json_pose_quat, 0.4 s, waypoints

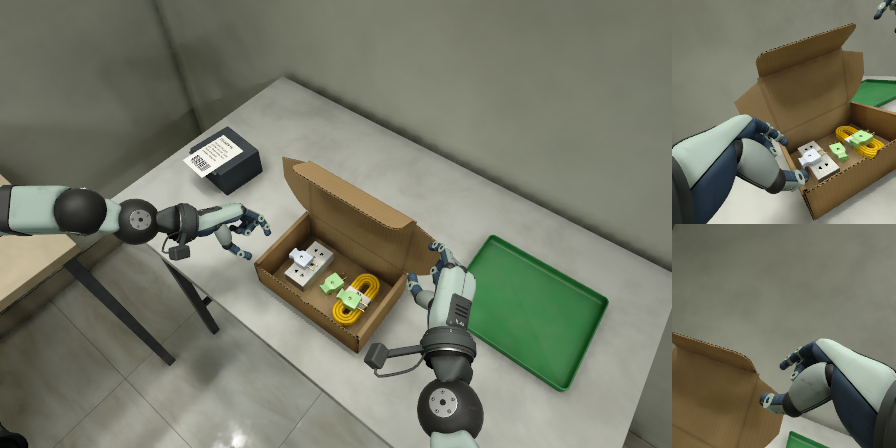R 625 -149 247, 50 69 -52, 76 -6 65, 25, tips 12 13 104, 13 66 105, 5 36 63, -8 34 55. L 545 129 134, 20 -55 -81, -97 -3 -22, 26, tips 13 -13 104, 13 -66 105, 5 -37 63, -8 -34 55. Base. Camera 313 -243 769, 45 37 -81, 62 -78 -1
{"right": {"position": [0.625, -0.149, 0.247], "rotation": [0.018, -0.538, -0.687, -0.488], "gripper": 0.025, "thumb": [0.012, 0.013, 0.104], "index": [0.013, 0.066, 0.105], "middle": [0.005, 0.036, 0.063], "ring": [-0.008, 0.034, 0.055]}, "left": {"position": [0.545, 0.129, 0.134], "rotation": [0.125, 0.658, -0.686, 0.283], "gripper": 0.026, "thumb": [0.013, -0.013, 0.104], "index": [0.013, -0.066, 0.105], "middle": [0.005, -0.037, 0.063], "ring": [-0.008, -0.034, 0.055]}, "base": [0.000, 0.000, 0.000]}

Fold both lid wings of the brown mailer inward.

{"right": {"position": [0.653, -0.200, 0.221], "rotation": [0.240, -0.588, -0.645, -0.425], "thumb": [0.013, 0.014, 0.104], "index": [0.012, 0.065, 0.105], "middle": [0.005, 0.036, 0.062]}, "left": {"position": [0.615, 0.214, 0.178], "rotation": [0.289, 0.635, -0.635, 0.331], "gripper": 0.025, "middle": [0.005, -0.036, 0.063]}}
